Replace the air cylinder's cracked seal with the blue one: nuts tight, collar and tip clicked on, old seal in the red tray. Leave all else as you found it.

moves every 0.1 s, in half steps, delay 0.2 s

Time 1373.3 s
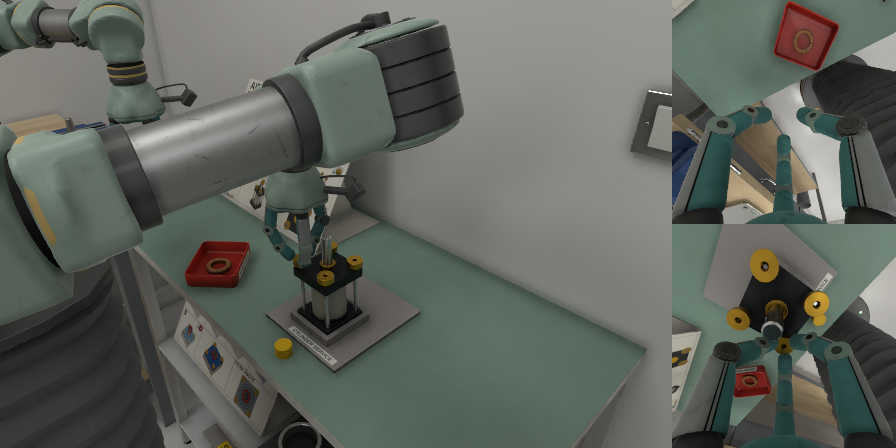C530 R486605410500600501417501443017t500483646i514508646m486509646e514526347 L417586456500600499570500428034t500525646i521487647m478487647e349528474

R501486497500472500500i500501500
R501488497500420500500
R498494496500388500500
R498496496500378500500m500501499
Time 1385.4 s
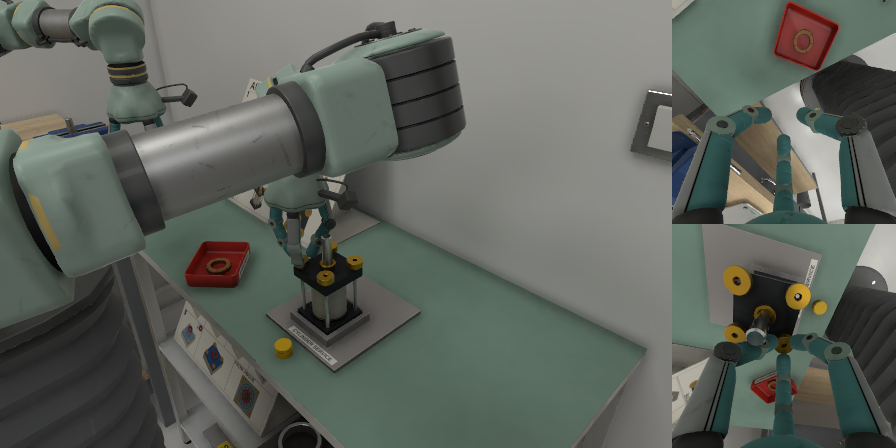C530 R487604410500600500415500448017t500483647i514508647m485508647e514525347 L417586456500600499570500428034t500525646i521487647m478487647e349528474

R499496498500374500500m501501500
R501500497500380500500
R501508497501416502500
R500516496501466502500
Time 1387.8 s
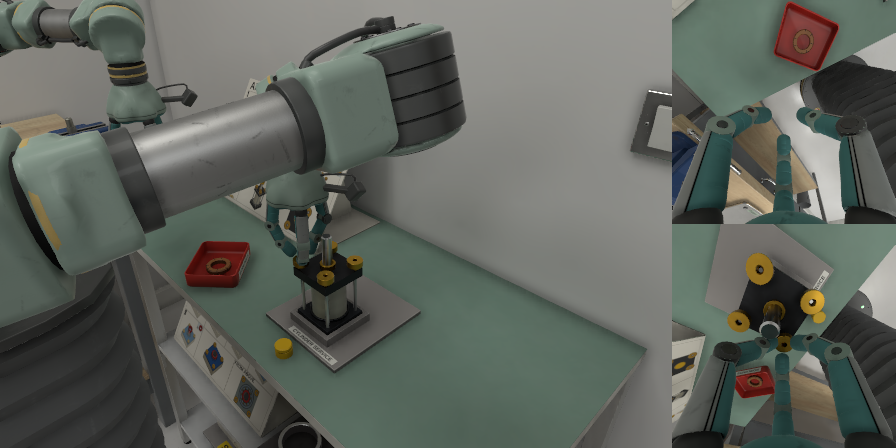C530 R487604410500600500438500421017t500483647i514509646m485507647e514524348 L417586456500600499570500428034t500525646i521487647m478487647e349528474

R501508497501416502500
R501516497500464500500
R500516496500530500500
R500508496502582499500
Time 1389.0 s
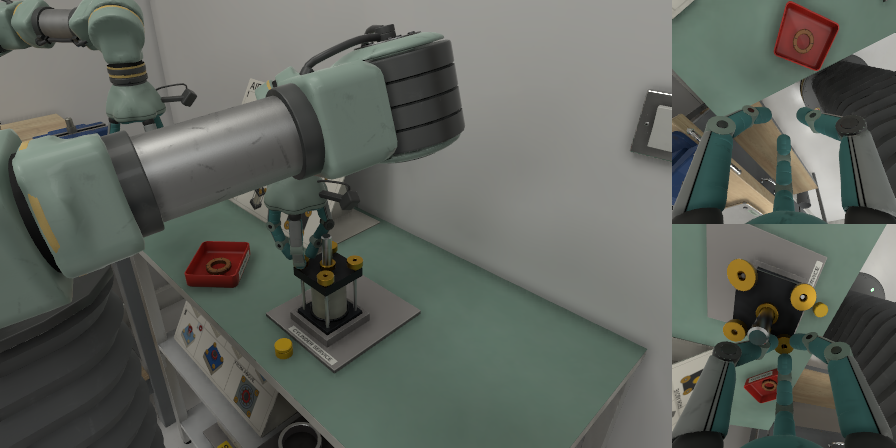C530 R486605410500600501410500457018t500483647i515508647m486509646e514527347 L417586456500600499570500428034t500525646i521487647m478487647e349528474

R498494496500388500500i500500501
R498496496500378500500m500501500
R499496498500374500500
R501500497500380500500
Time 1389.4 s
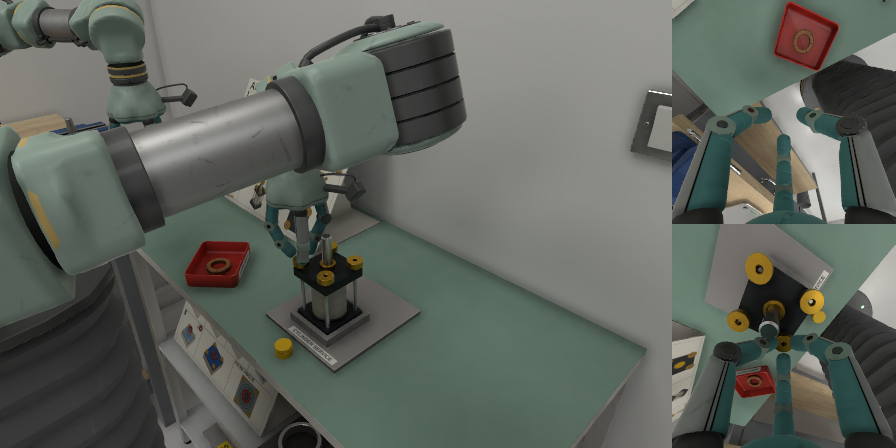C530 R487604410500600500439500421017t500483647i514509646m486507647e514524347 L417586456500600499570500428034t500525646i521487647m478487647e349528474

R501508497500416500500
R501516497500464500500
R501514497500530500500
R498508496502582499500
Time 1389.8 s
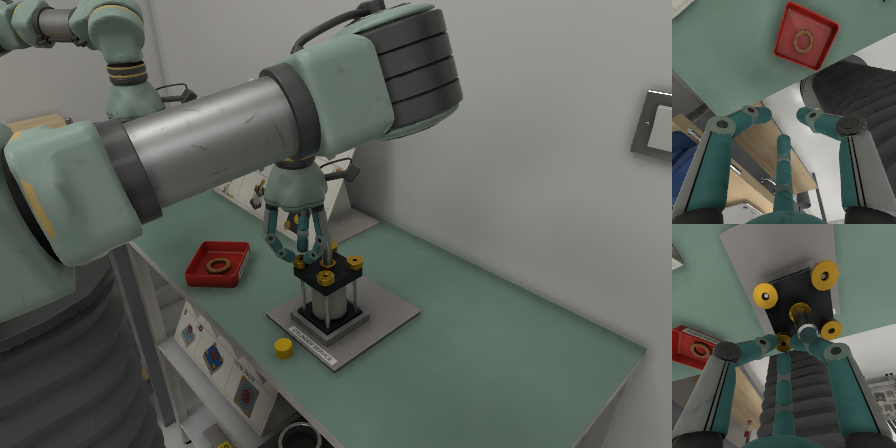C530 R487604410500600500498500400017t500483647i514509647m486508646e513523348 L417586456500600499570500428034t500525646i521487647m478487647e349528474

R500506496500616500500
R500506496500626500500
R500506496500630500500i500500499m499498500
R500504496500622500500
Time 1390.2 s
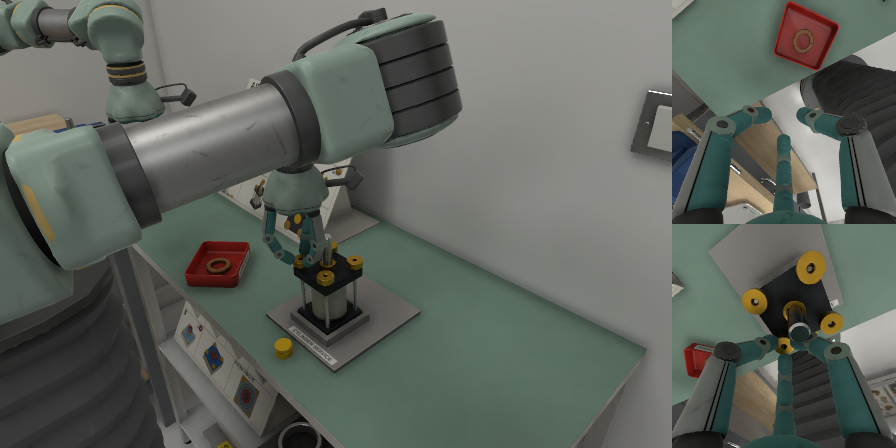C530 R486605410500600500453501412017t500484646i515508647m486510646e514526348 L416586456500600499570500428034t500525646i521487647m478487647e349528474

R500496496500586500500m500497501
R500486496498538501500
R500486496500472500500i499500500
R501488497500420500500
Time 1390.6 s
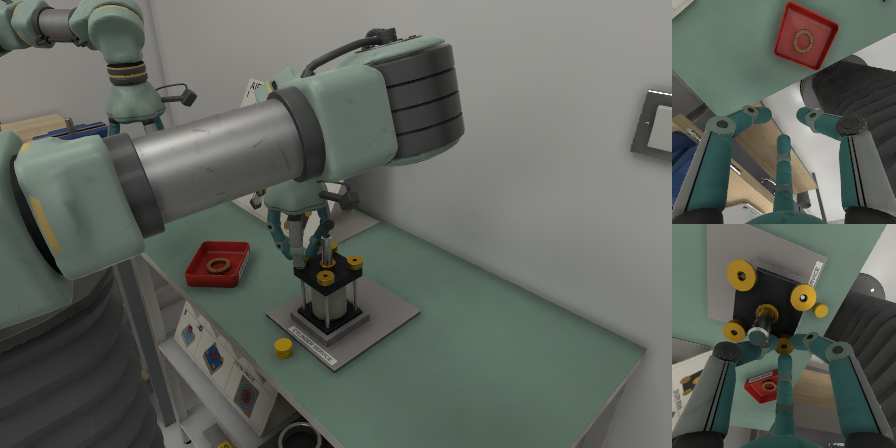C530 R486605410500600500410501457018t500483647i515508646m485509647e515528347 L417586456500600499570500428034t500525646i521487647m478487647e349528474

R498494496500388500500m500500499
R499496498500376500500m500501499
R498498496500374500500
R499498498501380502500
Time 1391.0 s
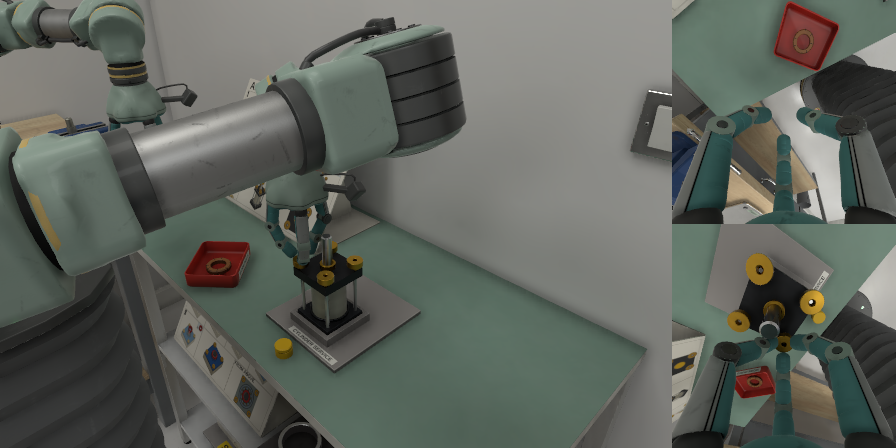C530 R486604410500600500439500421017t500483647i514508646m486507647e514524348 L417586456500600499570500428034t500525646i521487647m478487647e349528474

R500508496501418502500
R501516497501466502500
R501516497500530500500
R501508497500582500500
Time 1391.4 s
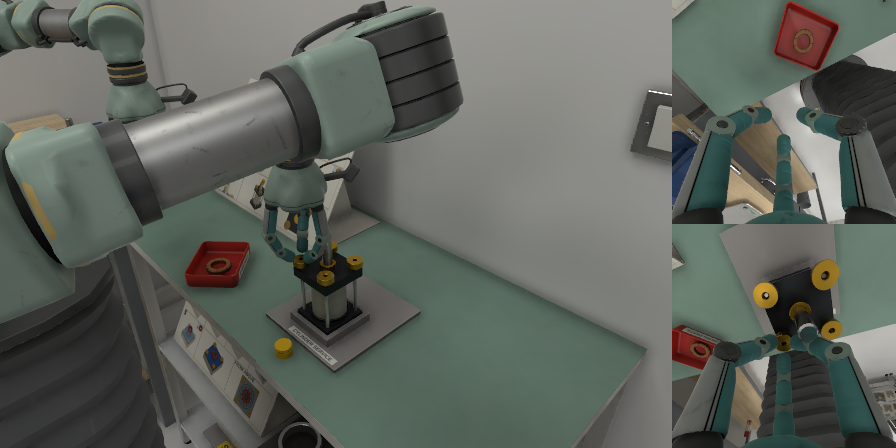C530 R486604410500600500497500400017t500483647i514508646m486508646e513523348 L417586456500600499570500428034t500525646i521487647m478487647e349528474

R500506496499614498500
R500506496500626500500i500500501e503520501
R500506496500628500500m499499501
R502504495500622500500
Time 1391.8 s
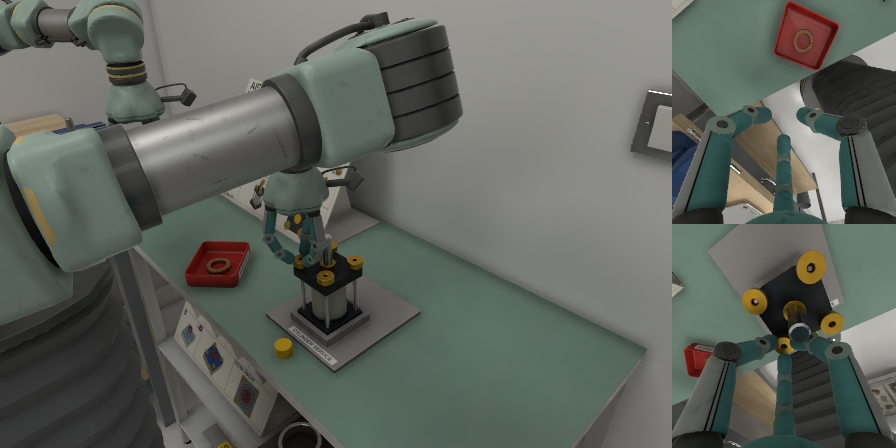C530 R486605410500600500453500412017t500484646i515508646m486509646e514526348 L416586456500600499570500428034t500525646i521487647m478487647e349528474

R500496496498586501500
R500488496498538501500
R501486497500474500500
R501488497502420499500
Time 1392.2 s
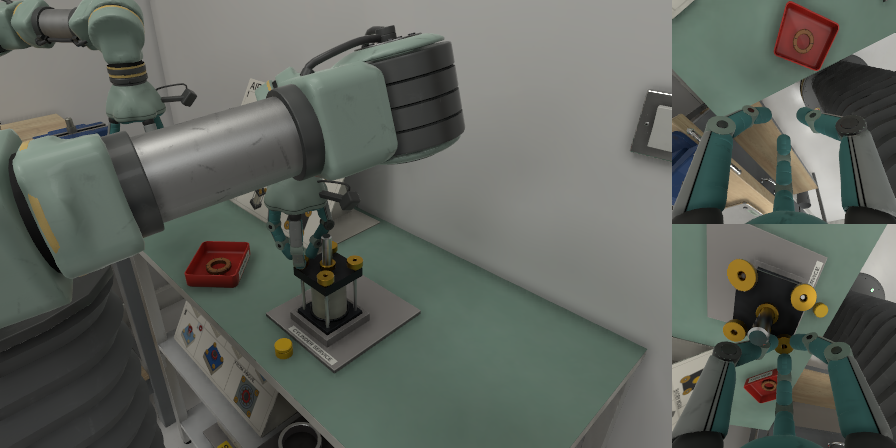C530 R486605410500600500410500457018t500483647i515508647m485509647e514527347 L417586456500600499570500428034t500525646i521487647m478487647e349528474

R498494496502388499500
R498496496500376500500
R499498498500374500500
R499498498500380500500
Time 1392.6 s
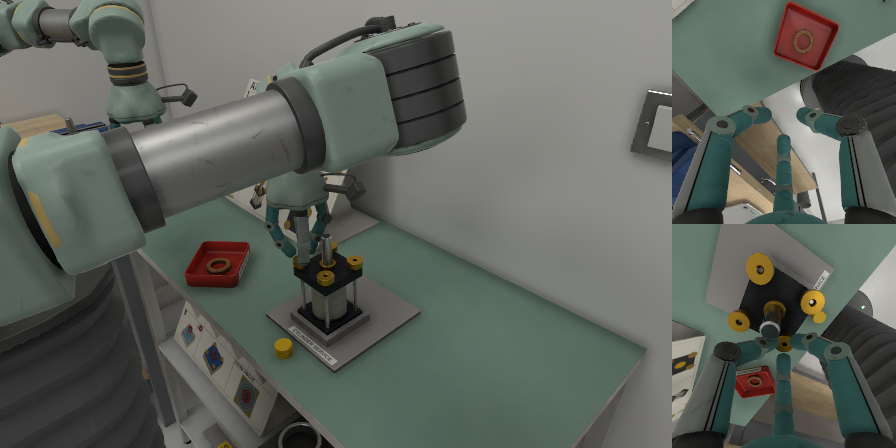C530 R487604410500600500439500421018t500483647i515508647m485508647e514524347 L417586456500600499570500428034t500525646i521487647m478487647e349528474

R500508496500416500500
R500516496500466500500
R500514496500532500500
R501508497500582500500i500500499
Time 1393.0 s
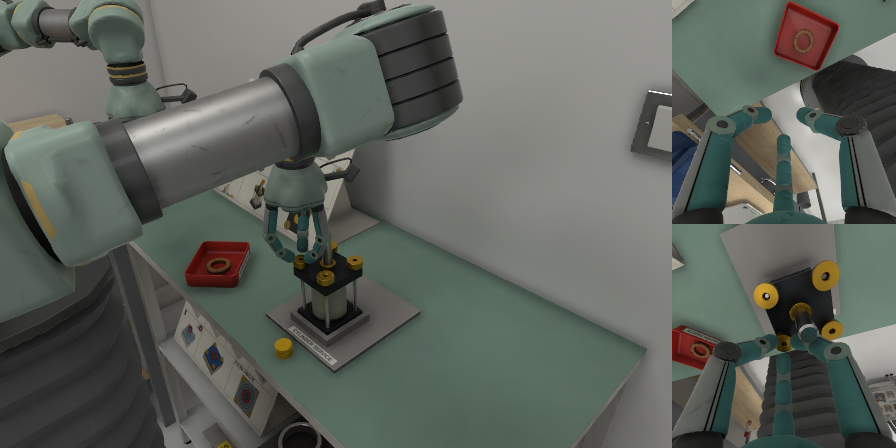C530 R486605410500600500498500400018t500483647i515508647m485508647e513523348 L417586456500600499570500428034t500525646i521487647m478487647e349528474

R500506496500614500500m500500499
R500506496500626500500i499500499
R500506496500630500500m500499500
R500504496500622500500
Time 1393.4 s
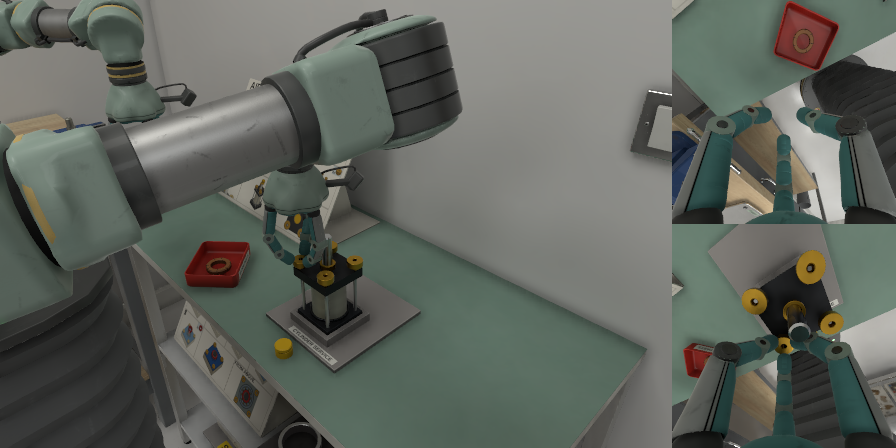C530 R486605410500600500453500412018t500484646i515508646m486509646e514526348 L416586456500600499570500428034t500525646i521487647m478487647e349528474

R500494496498586501500i498500500
R500486496498538501500
R501486497500472500500m501498500
R501490497500420500500
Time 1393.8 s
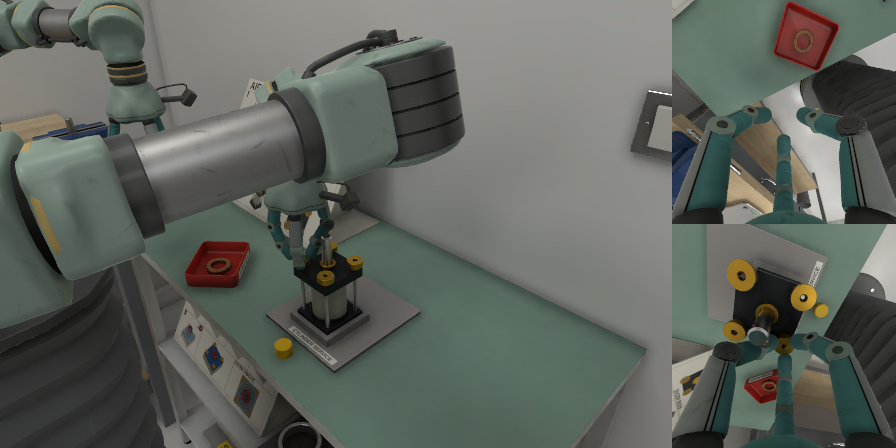C530 R486605410500600500410500457018t500483647i515508646m485509647e515528347 L417586456500600499570500428034t500525646i521487647m478487647e349528474

R500494496500388500500i501500500
R498496496500378500500
R498496496500374500500m499500500
R499496498503380501500
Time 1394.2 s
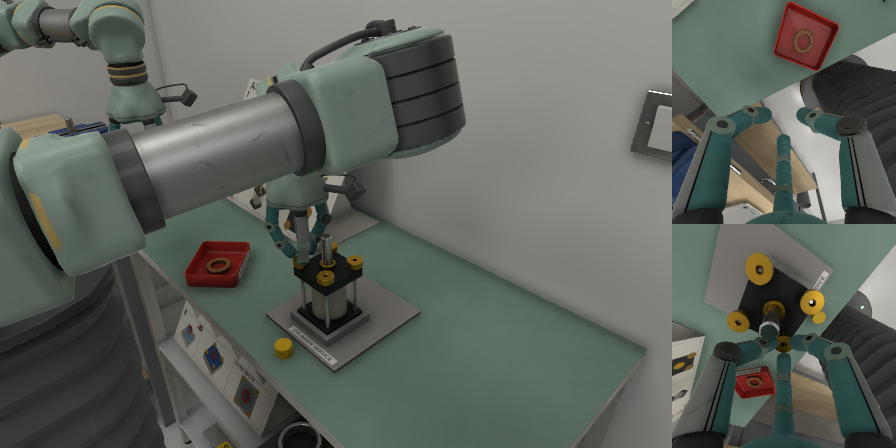C530 R487604410500600500439500421016t500483647i514508646m486508647e514525348 L417586456500600499570500428034t500525646i521487647m478487647e349528474

R501498497501416502500
hold
R501498497500488500500
hold
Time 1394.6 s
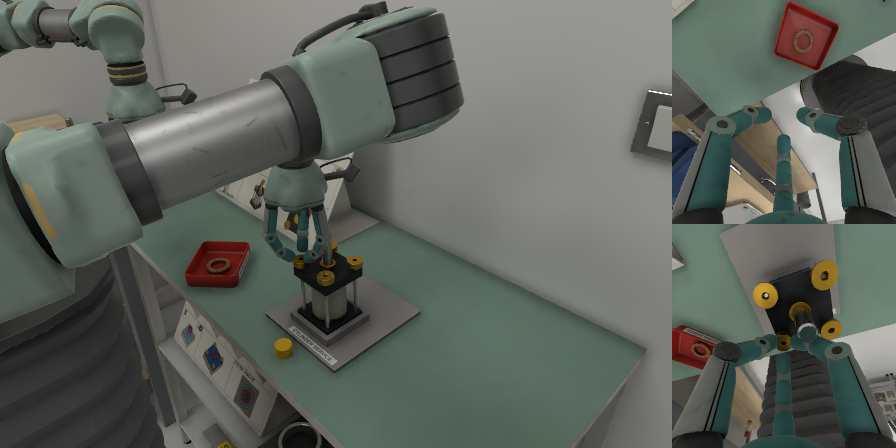C530 R486604410500600500498500400017t500483647i514508646m485508647e513523348 L417586456500600499570500428034t500525646i521487647m478487647e349528474

hold
R498508496
R498516496500506500500
R498516496500542500500
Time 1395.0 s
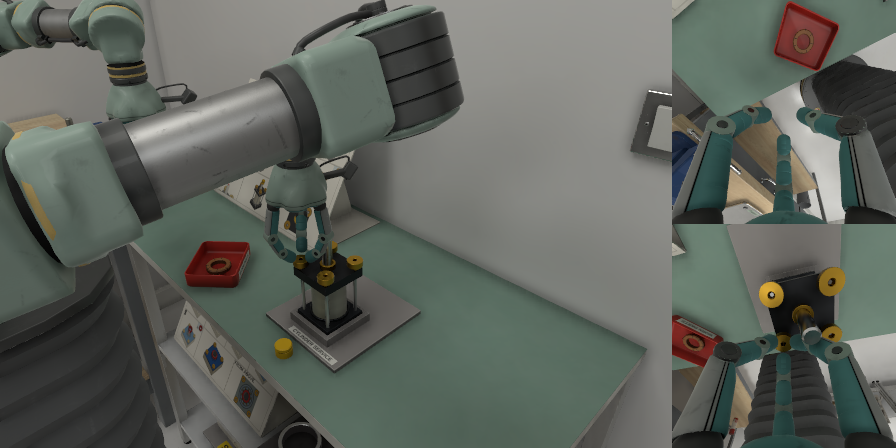C530 R487604410500600500500500400017t500483647i514508646m485508647e513523348 L417586456500600499570500428034t500525646i521487647m478487647e349528474

R501508497500584500500
R500506496500614500500
R502506495500626500500i499500500
R502506495500628500500
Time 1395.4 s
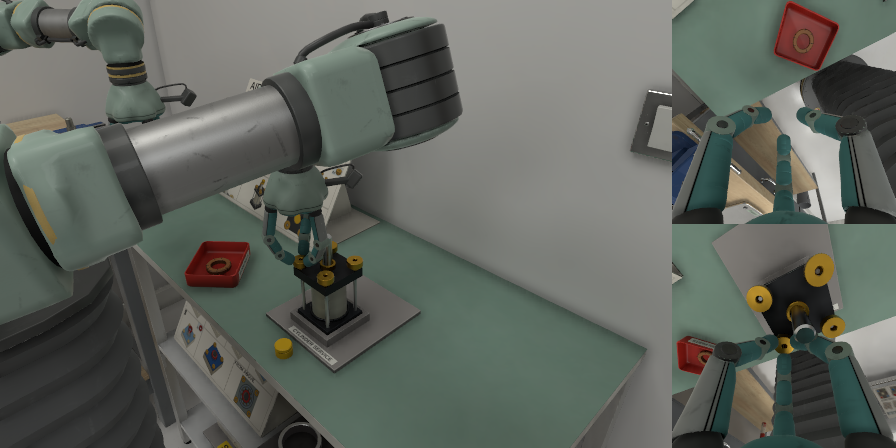C530 R486605410500600500461500408017t500484646i515508646m486509647e514526348 L416586456500600499570500428034t500525646i521487647m478487647e349528474

R502504495498622501500m500499500e500518504
R500494496498586501500i498501500
R500486496500538500500
R501486497500472500500m500497500
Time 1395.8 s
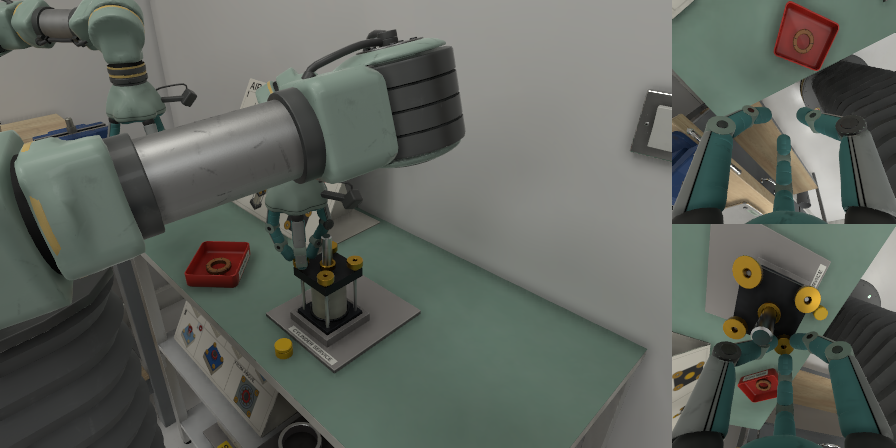C530 R486605410500600500411500455019t500483647i515508646m486511647e515528347 L417586456500600499570500428034t500525646i521487647m478487647e349528474

R499488498500418500500m501497500
R499494498500386500500m501500500
R498496496502376499500i501500500
R499498498502374499500m500501500
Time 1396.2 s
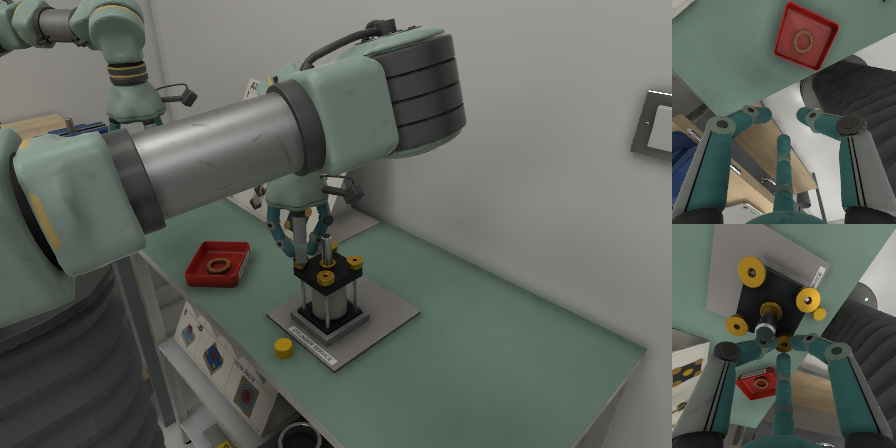C530 R486604410500600500432500427017t500483647i514509646m486507647e514525348 L417586456500600499570500428034t500525646i521487647m478487647e349528474

R498498496500382500500
R500508496500416500500
R501516497500466500500
R501516497500530500500
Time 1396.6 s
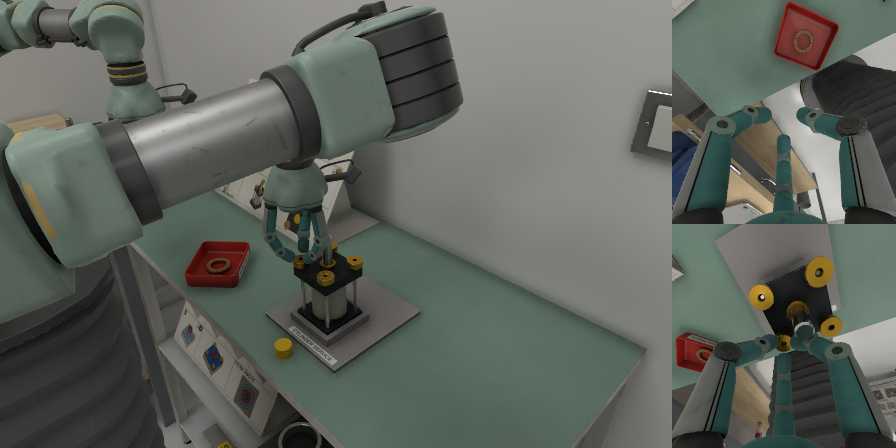C530 R486604410500600500495500400017t500483647i514509646m486508647e513523348 L417586456500600499570500428034t500525646i521487647m478487647e349528474

R501508497500582500500
R500506496500614500500
R502506495500626500500i499500500m499498500
R500506496500630500500
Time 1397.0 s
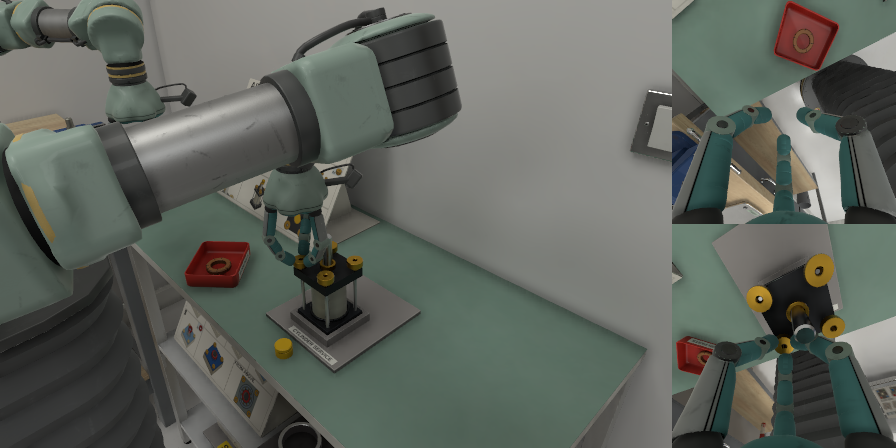C530 R486605410500600500462500408018t500483647i516508646m487510647e514525348 L416586456500600499570500428034t500525646i521487647m478487647e349528474

R502506495500622500500i498501500m498497500
R500504496500586500500m499496500
R500504496500546500500i497501500m499495500
Rm500494499
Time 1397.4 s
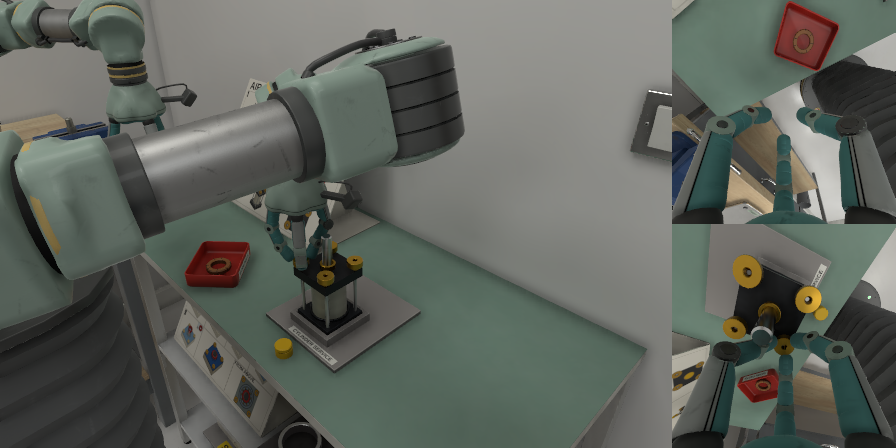C530 R486606410500600501411501454020t500482647i516508647m485511647e515529347 L417586456500600499570500428034t500525646i521487647m478487647e349528474

Rt500502500i496501500m501495499
Rt500503499
R500502496t500498499i499503499m498498498
R500492496t500494499i502506499m496500498
R500484496498494501500t500493499i503506499m495501498
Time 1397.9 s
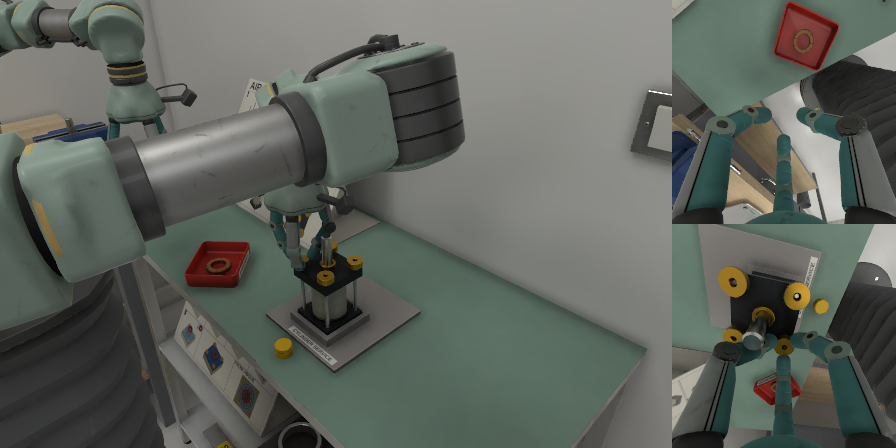C530 R487606410500600501408501460021t500482647i516508647m483509647e515529347 L417586456500600499570500428034t500525646i521487647m478487647e349528474

R499482498500456500500i504504500
R499488498500414500500t500499500i503500500m499503501
R498494496500384500500
R499496498500374500500m501502501
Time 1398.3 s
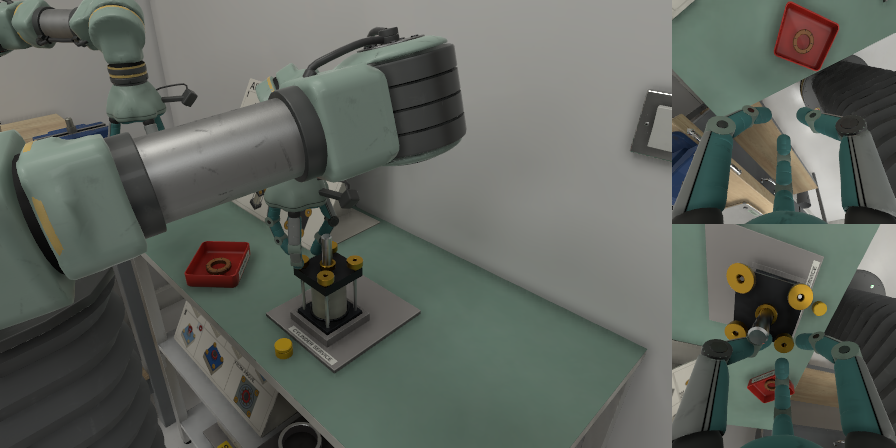C530 R487604410500600500420500440032t500475646i520513646m478510646e514527347 L417586456500600499570500428034t500525646i521487647m478487647e349528474

R500498496500370500500
R501500497501376502500
R500512496501414502500
R499522498
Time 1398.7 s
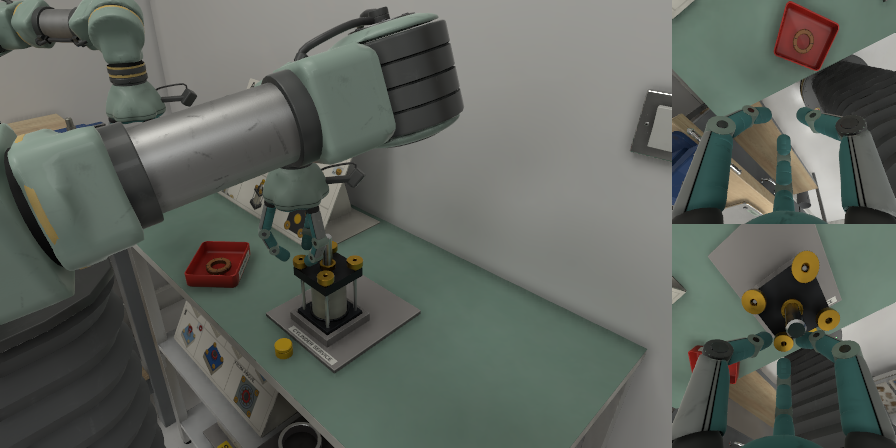C530 R486604410500600500485500401032t500476646i520512646m479512646e513523348 L417586456500600499570500428034t500525646i521487647m478487647e349528474

R498520496500488500500
hold
hold
R501498497
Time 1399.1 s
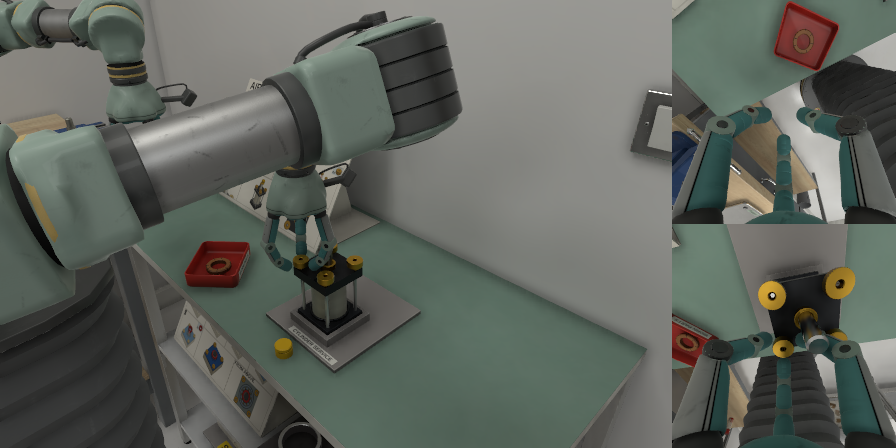C530 R486607410500600500504500400032t500476646i520512646m479512646e513525349 L417586456500600499570500428034t500525646i521487647m478487647e349528474

hold
Rt500503500i497498500m503498500
Rt500504500i497497500m504498500
R500498496502502499500t500504500i497497500m504498500
R498498496502504499500t500504500i496497500m504498500
R498498496500506500500t500499500i496498500m504498500
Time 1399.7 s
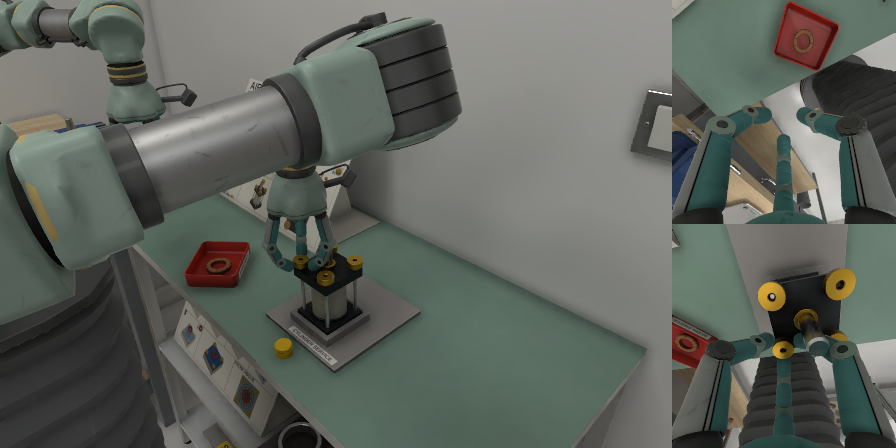C530 R487607410500600500503500400025t500479646i518510646m482510647e513525349 L417586456500600499570500428034t500525646i521487647m478487647e349528474

R501498497500506500500t500501500i499500500m501500500
R501498497500512500500t500505498i495497497m505497497
R501498497500546500500t500510496i490494494m510494494
R501498497500588500500t500512495i487492493m514491492
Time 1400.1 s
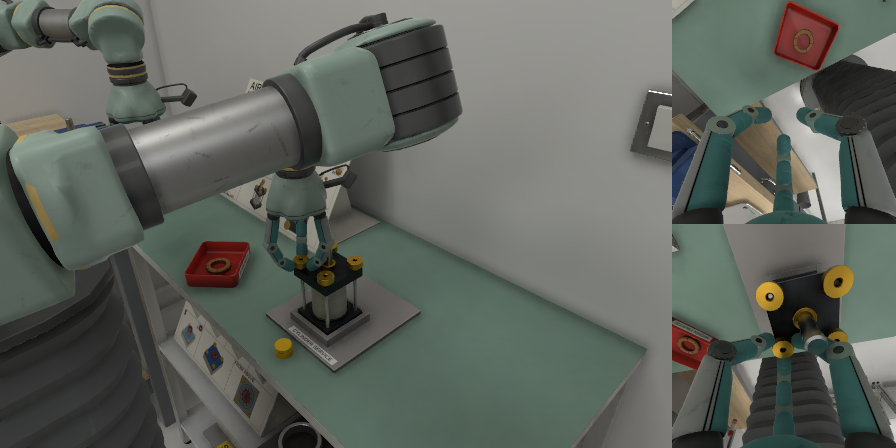C530 R486607410500600500499500400023t500480647i516509647m483510647e513525348 L417586456500600499570500428034t500525646i521487647m478487647e349528474

R501496497500616500500i487494493m512491493
R500496496500628500500t500510496
R500496496500630500500t500506497i490498496m506491496
R501496497500622500500t500507497m507490495
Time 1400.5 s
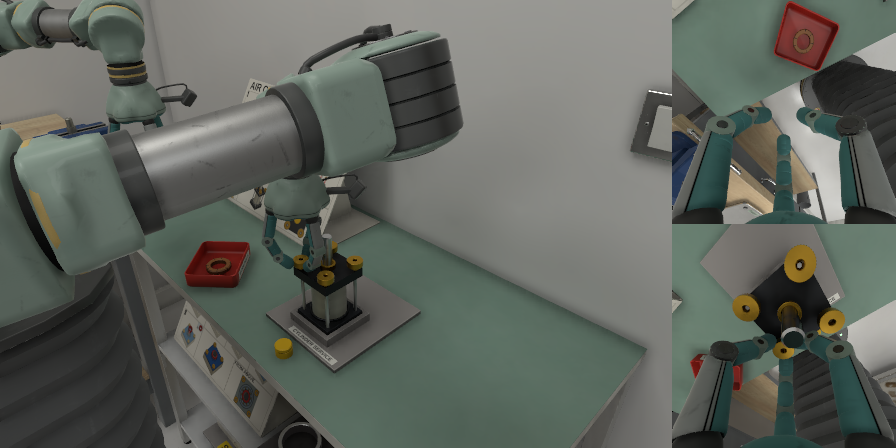C530 R486607410500600500442500419020t500482646i516507646m486512646e514528348 L417586456500600499570500428034t500525646i521487647m478487647e349528474

R501496497499586498500t500508496i488498495m508488494
Rt500509496i486498494m509487493
Rt500510496m509485493
hold
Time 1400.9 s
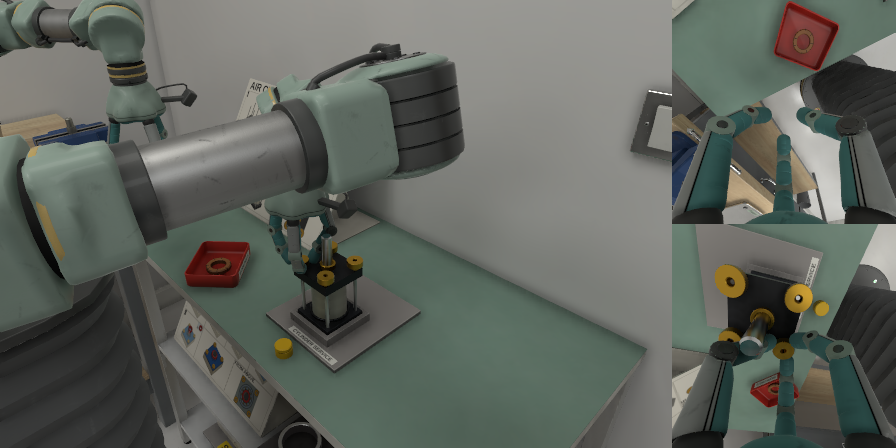C530 R486607410500600500407500463020t500482646i516506646m486512646e515531347 L417586456500600499570500428034t500525646i521487647m478487647e349528474

Ri485499494m509484493
Rt500507497i490498496m509491495
R499496498500498500500t500502499i496500499m502496499
R500496500500490500500t500499500i501500500m499500500
